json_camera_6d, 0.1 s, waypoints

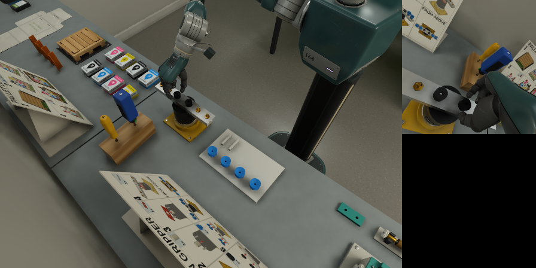R -85 -144 856, 6 57 82, -79 53 -32, 18, tips 15 24 124, 15 70 126, 7 43 74, -10 40 66, -21 39 59. Base. Camera 765, -6 -57 -82
{"arm": {"position": [-0.085, -0.144, 0.856], "rotation": [0.615, 0.627, -0.478, -0.786, 0.531, -0.316], "gripper": 0.018, "thumb": [0.015, 0.024, 0.124], "index": [0.015, 0.070, 0.126], "middle": [0.007, 0.043, 0.074], "ring": [-0.010, 0.040, 0.066], "little": [-0.021, 0.039, 0.059]}, "base": [0.000, 0.000, 0.000]}

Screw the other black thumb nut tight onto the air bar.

{"arm": {"position": [-0.086, -0.144, 0.857], "rotation": [0.607, 0.632, -0.482, -0.792, 0.526, -0.310], "gripper": 0.011, "thumb": [0.015, 0.029, 0.124], "index": [0.015, 0.064, 0.126], "middle": [0.006, 0.044, 0.073], "ring": [-0.010, 0.040, 0.066], "little": [-0.021, 0.039, 0.059]}, "base": [0.000, 0.000, 0.000]}
